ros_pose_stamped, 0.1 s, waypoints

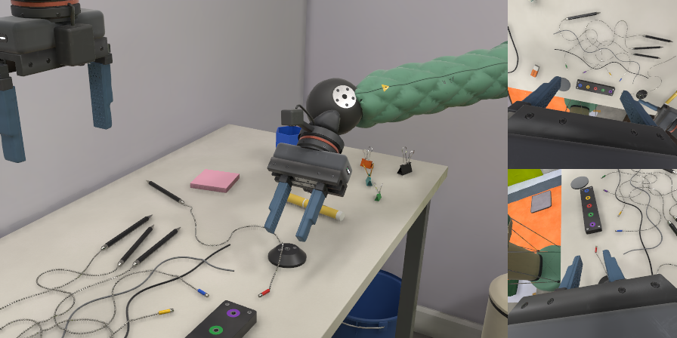R 575 -263 81, -1 75 -66, 100 2 0, 39. L 713 -4 277, 0 1 -100, 0 -100 -1, 110. Camera 242 400 482, 47 -80 -39, -86 -51 0
right_pose: {position: {x: 0.5746, y: -0.2628, z: 0.0814}, orientation: {x: -0.639, y: -0.649, z: -0.288, w: 0.294}}
right_gripper: {position: 0.0389}
left_pose: {position: {x: 0.7126, y: -0.0036, z: 0.2775}, orientation: {x: -1.000, y: -0.002, z: -0.002, w: 0.003}}
left_gripper: {position: 0.1100}

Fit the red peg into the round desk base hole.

right_pose: {position: {x: 0.5750, y: -0.2457, z: 0.0620}, orientation: {x: -0.673, y: -0.589, z: -0.337, w: 0.295}}
left_pose: {position: {x: 0.7129, y: -0.0038, z: 0.2772}, orientation: {x: -1.000, y: -0.001, z: -0.002, w: 0.003}}
